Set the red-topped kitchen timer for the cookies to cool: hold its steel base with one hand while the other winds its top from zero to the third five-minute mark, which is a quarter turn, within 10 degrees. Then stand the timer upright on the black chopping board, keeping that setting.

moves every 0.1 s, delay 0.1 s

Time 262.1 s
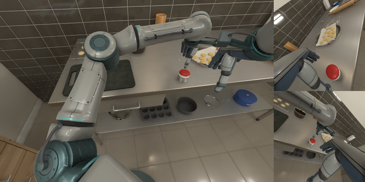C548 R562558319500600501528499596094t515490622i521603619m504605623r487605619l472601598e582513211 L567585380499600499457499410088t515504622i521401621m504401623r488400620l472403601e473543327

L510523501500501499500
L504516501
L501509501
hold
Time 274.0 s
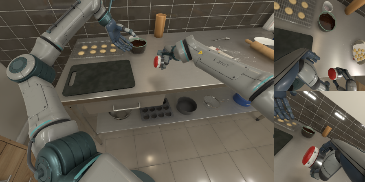C548 R533584380484595528511474596055t516511623i522580623m503580623r488572620l472573608e574547263 L490562391588537472519416449076t515498622i521407622m504407623r488407619l472407603e416556319

R461473500500512510500
R462480501500511509500
R467485502501509508500
R476490502501506505500
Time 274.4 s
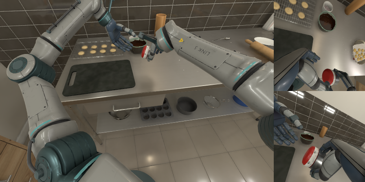C548 R516573381475592532532477592055t515511623i522580623m503580623r488572620l472573608e562540265 L491562391588537472519416449076t515498622i521407622m504407623r488407619l472407603e416556319

R484494502500504503500
R491496502500502502500
hold
hold
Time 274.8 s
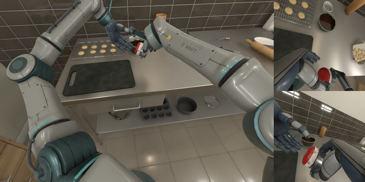C548 R510571382473590533537478590055t515511623i522580623m503580623r488572620l472573608e555540266 L491562391588537472519416449076t515498622i521407622m504407623r488407619l472407603e416556319

hold
L505504493499499498500
L511509487499498496500
L517512485500497496500
L521512486500497496500
